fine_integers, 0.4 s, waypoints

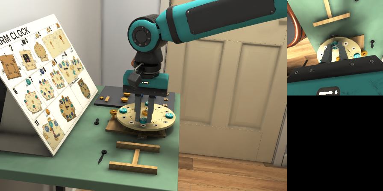R 605 -232 61, 0 0 -100, 100 -9 0, 20. Camera 602 520 439, 1 -92 -39, -100 -3 6
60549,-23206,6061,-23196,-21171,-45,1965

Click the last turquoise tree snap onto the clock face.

60482,-23183,5496,-23201,-21172,-39,0
